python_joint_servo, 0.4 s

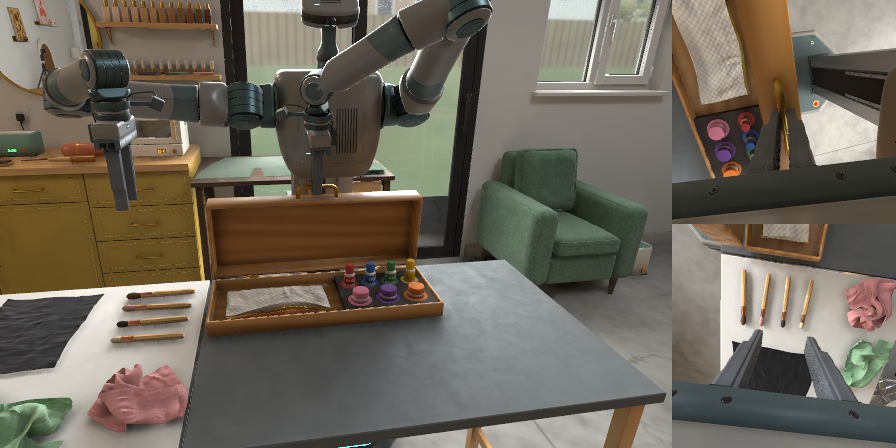R joints 122 83 -107 121 -79 101 -52, 424 -481 309, -1 0 -100, 100 1 -1, 58. L joints 123 1 -105 129 -58 55 23, 274 -63 274, -19 0 -98, -98 -1 19, 10. Torso joints 746. Base. Camera 1376 -188 600, -92 15 -36, 15 99 1
right.servo_j([2.134, 1.445, -1.861, 2.117, -1.371, 1.770, -0.901])
right.gripper.move(0.058)
left.servo_j([2.155, 0.015, -1.832, 2.254, -1.016, 0.957, 0.396])
left.gripper.move(0.010)
torso.move(0.746)
base.move(0.000, 0.000, 0.000)

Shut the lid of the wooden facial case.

left.servo_j([2.130, 0.038, -1.836, 2.223, -1.005, 0.984, 0.346])
left.gripper.move(0.007)
